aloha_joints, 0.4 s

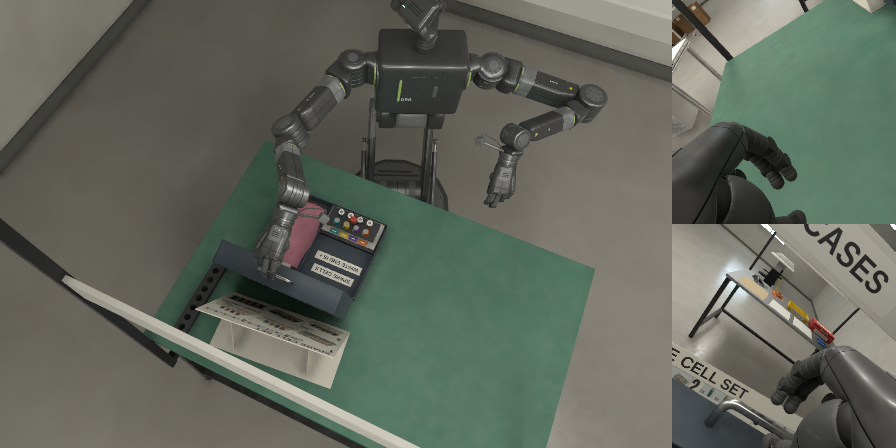R joints 91 37 -57 54 36 -65 35, 727 -423 1177, 34 -15 -93, 85 -36 37, 26, tips 15 26 124, 23 67 125, 6 67 125, -10 40 66, -21 39 59. L joints 70 75 -66 138 59 -71 58, 382 235 1002, 1 -7 -100, -99 14 -2, 27, tips 15 -26 124, 23 -67 125, 6 -68 125, -10 -41 66, -22 -39 59. Torso joints 313. Base. Camera 1273 -220 2564, -44 -2 -90, -3 100 -1
[1.219, 1.301, -1.150, 2.405, 1.027, -1.243, 1.020, 0.28, 0.015, -0.026, 0.124, 0.023, -0.067, 0.125, 0.006, -0.068, 0.125, -0.010, -0.041, 0.066, -0.022, -0.039, 0.059, 1.580, 0.652, -1.001, 0.943, 0.635, -1.135, 0.605, 0.27, 0.015, 0.026, 0.124, 0.023, 0.067, 0.125, 0.006, 0.067, 0.125, -0.010, 0.040, 0.066, -0.021, 0.039, 0.059, 0.313, 0.000, 0.000, 0.000]

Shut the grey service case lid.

[1.219, 1.301, -1.150, 2.405, 1.027, -1.243, 1.020, 0.28, 0.015, -0.026, 0.124, 0.023, -0.067, 0.125, 0.006, -0.068, 0.125, -0.010, -0.041, 0.066, -0.021, -0.039, 0.059, 1.551, 0.644, -0.999, 0.918, 0.625, -1.094, 0.609, 0.23, 0.015, 0.030, 0.124, 0.023, 0.066, 0.126, 0.006, 0.066, 0.126, -0.010, 0.040, 0.067, -0.021, 0.039, 0.060, 0.313, 0.000, 0.000, 0.000]
